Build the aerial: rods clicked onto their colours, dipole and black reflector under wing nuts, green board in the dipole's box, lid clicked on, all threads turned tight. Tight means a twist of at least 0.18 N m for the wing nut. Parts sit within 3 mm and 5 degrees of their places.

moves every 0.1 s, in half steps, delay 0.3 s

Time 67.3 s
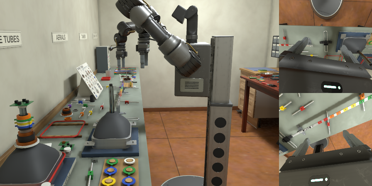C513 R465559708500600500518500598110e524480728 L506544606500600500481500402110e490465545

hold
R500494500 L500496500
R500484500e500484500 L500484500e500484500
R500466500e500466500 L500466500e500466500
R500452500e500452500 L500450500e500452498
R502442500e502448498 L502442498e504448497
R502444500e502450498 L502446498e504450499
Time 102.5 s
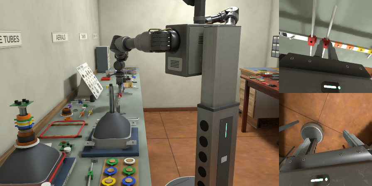C513 R611553734500600500577500564110e670466730 L462608710500600500499500600017e466514654

hold
L500500500
hold
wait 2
L500500500500500500510
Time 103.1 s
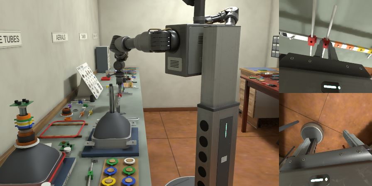C513 R611552734500600500577500564110e670466730 L462608710500600500499500600017e466514654

L500500500500500500508
hold
hold
L500490498
L500464498
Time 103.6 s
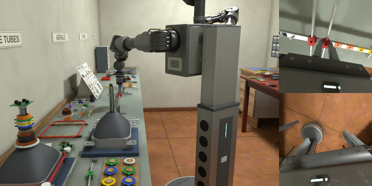C513 R611552734500600500577500564110e670466730 L462608710500600500499500600025e466514654

L496444481
L485446444
L474460406498500500500
L468478389
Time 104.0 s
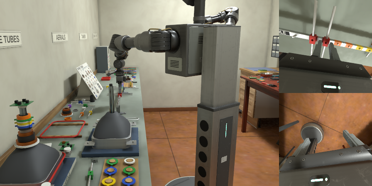C513 R611552734500600500577500564110e670466730 L462604710500600500499500600025e465512654

L467492383
L469500383
L469500383498500500500e443492396
L469500383e451492395
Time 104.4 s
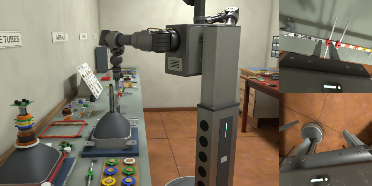C513 R611552734500600500577500564110e670466730 L457596692500600500499500600025e451505639

L469500381e458492392
L469500383
L469500383
L469502385496500499500
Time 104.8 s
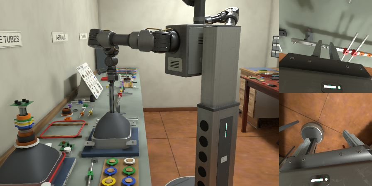C513 R611553734500600500577500564110e670467730 L451596671499600499499501600025e439504617

L469500383
L469500385498502500500
L469500383
L469500385498500500500
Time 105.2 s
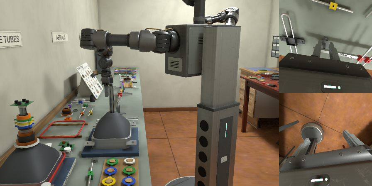C513 R611552734500600500577500564110e670467730 L444597645500600498499502600025e433504594

L467500383
L469500383
L469500385
L469500385
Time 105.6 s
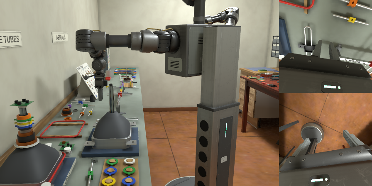C513 R611552734500600500577500564110e670467730 L438597621500600497500503600025e432505570

L469500385498502500500
L469500383
L469500383
L469500383
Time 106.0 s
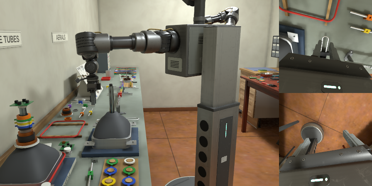C513 R611552734500600500577500564110e670467730 L431597597500600497500503600025e439508546

L469500383498500500500e550502428
L469500383e547486438
L469498385e541472447
Re500498500 L469498385498500502500e538462457
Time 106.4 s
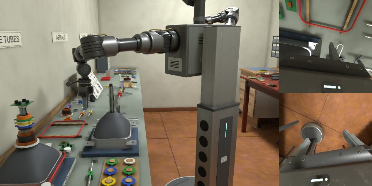C513 R611552734500600500577500564110e670467730 L425597574500600497500503600025e449512527

L469498385e532454470
L467500381498500502500e527458475
L467498383498500502500e523470481
L469498385
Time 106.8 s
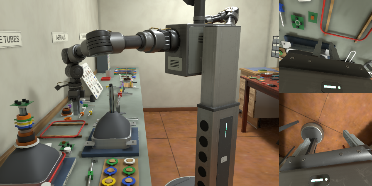C513 R611552734500600500577500564110e670466730 L418597550501600496501504600025e458507515

L469500383
L469502383
L469512387498502500500
L470530393
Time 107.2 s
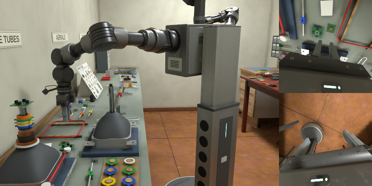C513 R611552734500600500577500564110e670466730 L412596529500600495500505600025e463501511

L475548412
L485556444498500502500
L492554473
L499542494
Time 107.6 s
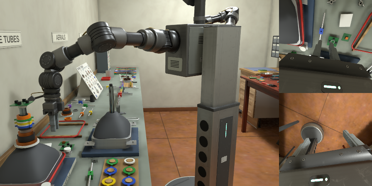C513 R611552734500600500577500564110e670466730 L406599506501600495501505600025e461501513

L500526500
L502514502
L500508502
hold
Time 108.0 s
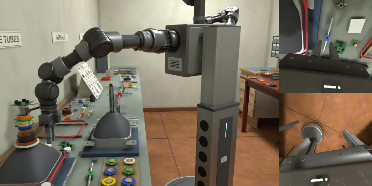C513 R611552734500600500577500564110e670466730 L404610498500600494501506600025e456506518

hold
hold
L500522502
L499544504500498500500
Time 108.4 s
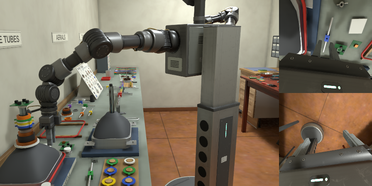C513 R611552734500600500577500564110e670466730 L404612498500600494501506600025e456507518

L497552506
L497548504
L500536500
L502524498
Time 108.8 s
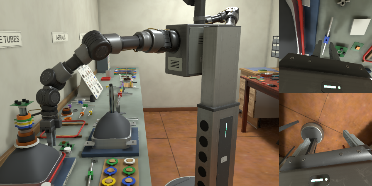C513 R611552734500600500577500564110e670466730 L404617499500600494500506600025e454509520

hold
L500504500
hold
L500500500500500500475
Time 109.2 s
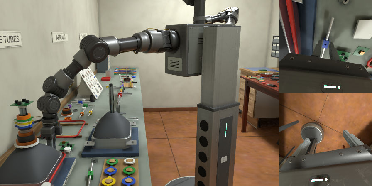C513 R611552734500600500577500564110e670466730 L404624499500600494500506600025e451513524

hold
hold
hold
L500496500
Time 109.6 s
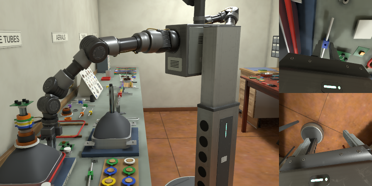C513 R611552734500600500577500564110e670466730 L404624499500600494500506600025e450513525

L500476500
L500450502e517468476
L501420508500498500500
L502400518500496500500
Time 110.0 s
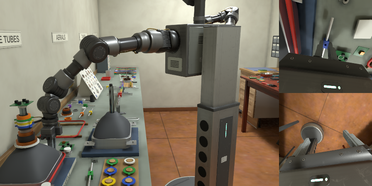C513 R611552734500600500577500564110e670466730 L404624499500600494500506600017e451513525

L500398544502492500500
L499410566502488500500
L498434589502486500500
L498456605502486500500
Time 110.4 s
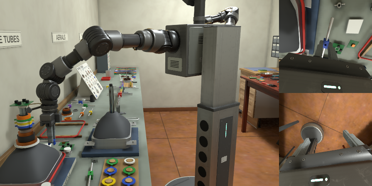C513 R611552734500600500577500564110e670466730 L404607501500600494498506600017e456505518

L497478613502488500500e491506509
L496490619502488500500e484518514
L497498617502486500500
L499500617502486500500
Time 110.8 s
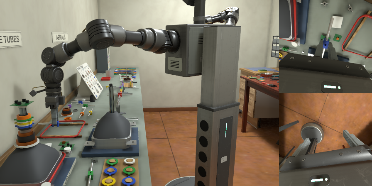C513 R611552734500600500577500564110e670466730 L404594519499600494489506599017e459498515

L499500617502486500500
L499500617502486500500
L499502617502486500500
L499502615502488500500
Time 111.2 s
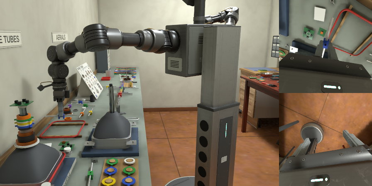C513 R611552734500600500577500564110e670466730 L403594543499600495480505598017e455502520

L499500615502488500500
L499500615502486498500
L499500617502486498500
Re502500500 L499500615502488500500e464518576
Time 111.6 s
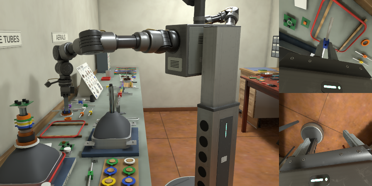C513 R611552734500600500577500564110e670466730 L403594566499600496471504596017e447506529

L499500615502488502500e465508580
L499498615502486502500e469496585
L501502615502486500500e470490593
Re500498500 L499500615502486500500e475482598
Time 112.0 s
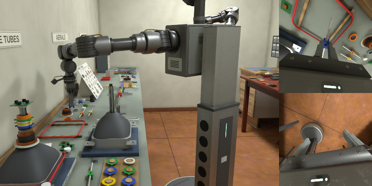C513 R611552734500600500577500564110e670466730 L403594590500600497462502593017e439512544

L499500617502488500500e478476602
Re500502498 L499500615502488500500e486472607
L499498615502486500500e495472612
L499498613502486500500e501472613
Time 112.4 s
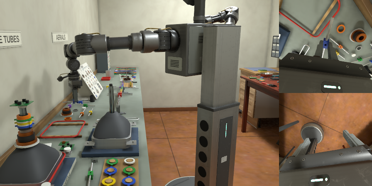C513 R611552734500600500577500564110e670466730 L403594613500600498453501588017e434510562

L499500615502488500500e508482620
L498500609500488500500
L499498597502488500500
L501502571502492502500
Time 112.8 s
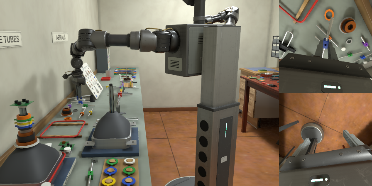C513 R611553734500600500577500564110e670466730 L402594636500600499445501584017e432504585

L499500538502496502500
L500500512
hold
hold
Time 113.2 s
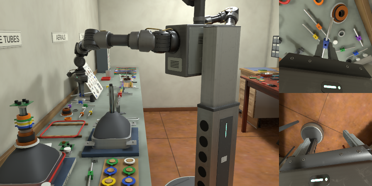C513 R611553735500600500577500564110e670466730 L402594654500600500440500580017e435505605

hold
B501500497
L500498500 B506500488
B512500474
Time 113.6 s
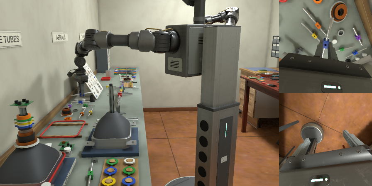C513 R611552734500600500577500564110e670466730 L402594655499600500439499579017e435505607

R502502502 L501500506 B519499460
L501502508498500500500 B524499448
L503500508 B530498438
R504500503 B534498430
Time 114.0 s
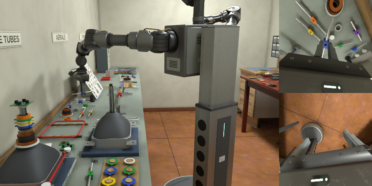C513 R616552735500600501580499560110e673466729 L403594665500600501443499582017e434505613

B537498424
L502500502 B538497422
R502502500 L502500502 B538497420
B537497422
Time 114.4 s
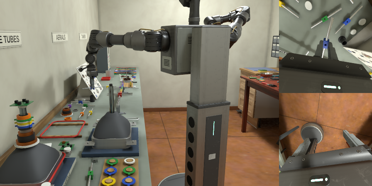C513 R634552740500600500589500545110e688466724 L412594710500600500459500591017e433505651

B535498428
B532498434
B528498442
L497498496 B523499452
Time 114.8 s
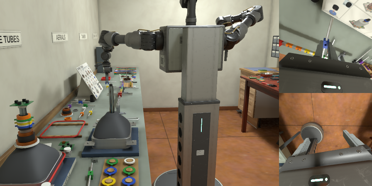C513 R657553741500600500597500523110e706467712 L435594762500600500480500598017e442505699

R498498500 B516499466
L497498496 B510499479
hold
R496498497 L495498493
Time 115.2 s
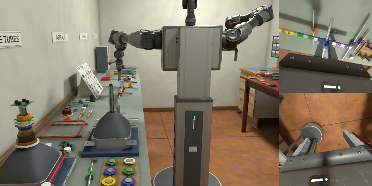C513 R673553738500600500600500508110e718467701 L456594794499600500496500600017e455505734

hold
hold
R500500500 L502500502
hold
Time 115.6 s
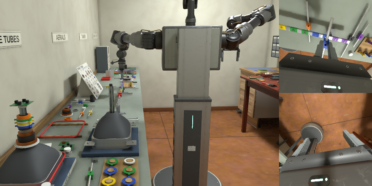C513 R675552738500600500600500505110e720466699 L459594798500600500498500600017e458505740

hold
hold
L502514500 B500500500
L506528501
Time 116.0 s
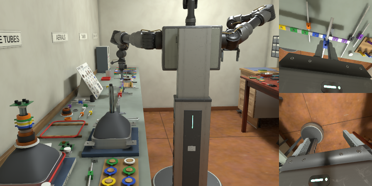C513 R675553738500600500600500505110e719466699 L459594798500600500499500600017e458505740

L506538501
L504536501
L500528500
L500518500
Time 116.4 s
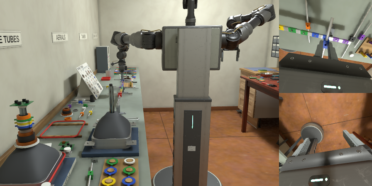C513 R675552738500600500600500505110e719466699 L460597798500600500499500600017e458507741

hold
L500502500
L500500500
hold
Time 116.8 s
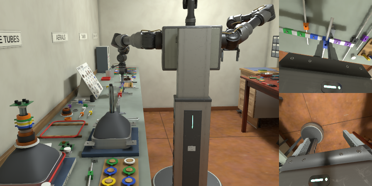C513 R675552738500600500600500505110e719466699 L460603798500600500499500600017e459510741

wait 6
L498502502
L496504501
L496512499
L498520500
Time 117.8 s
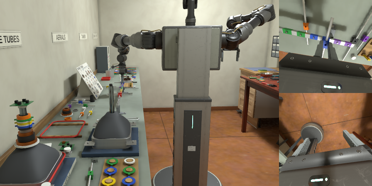C513 R675552738500600500600500505110e719466699 L460603798500600500498500600017e459510741

L500522500
L500518500
L500514500
L500514500
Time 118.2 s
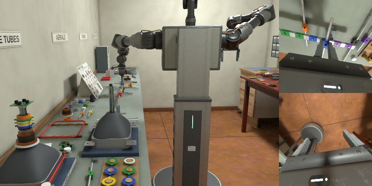C513 R675552738500600500600500505110e719466699 L460606798500600500499500600017e460512742

L500522500
L500526500
L500526500
L500524500
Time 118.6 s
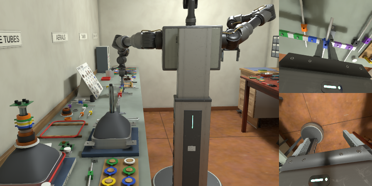C513 R675552737500600500600500505110e719466699 L460607798499600501498499600017e460514742

L500514500
L500504500
L500498500
L500496500
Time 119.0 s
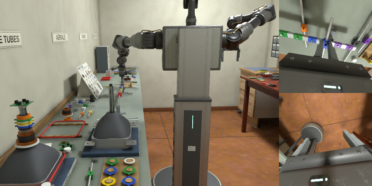C513 R675552737500600500600500505110e719466699 L460608798499600501498499600017e461514742

hold
L502494500
hold
hold
L500498500
